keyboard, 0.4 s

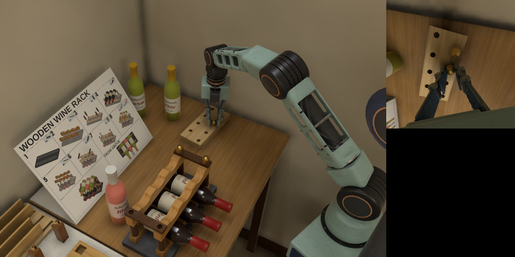R 80 1017 1066, 0 100 0, 100 0 -9, 22. Base. Camera 1070, 0 71 71, 100 0 0

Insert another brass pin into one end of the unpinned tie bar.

> a8 r35 s8 q1 x10
